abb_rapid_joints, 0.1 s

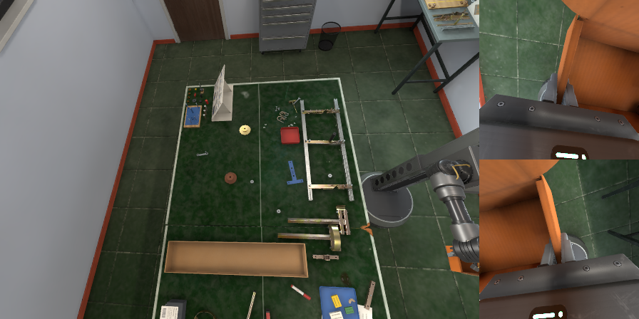R joints 101 7 -115 113 -68 -10 16, 476 -73 162, 21 -1 -98, -4 -100 0, 9. L joints 98 19 -111 117 -71 -13 4, 484 137 162, 20 0 -98, -4 -100 0, 9. Torso joints 758. Base. Camera 474 -1185 1584, -36 -13 -93, -8 99 -10
T_ROB_R: MoveAbsJ [101.0,7.2,-114.6,112.7,-67.9,-10.2,16.0], vmax, fine, tool0;
T_ROB_R: g_MoveTo 9.1;
T_ROB_L: MoveAbsJ [98.4,18.9,-111.5,116.6,-70.8,-12.8,3.8], vmax, fine, tool0;
T_ROB_L: g_MoveTo 9.1;
Set_torso [757.8];
Set_base [0.0,0.0,0.0];

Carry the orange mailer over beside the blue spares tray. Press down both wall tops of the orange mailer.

T_ROB_R: MoveAbsJ [101.0,7.1,-114.6,112.6,-67.9,-10.2,15.9], vmax, fine, tool0;
T_ROB_R: g_MoveTo 5.4;
T_ROB_L: MoveAbsJ [98.4,18.9,-111.5,116.5,-70.7,-12.8,3.8], vmax, fine, tool0;
T_ROB_L: g_MoveTo 0.0;
Set_base [59.0,-0.4,-0.9];
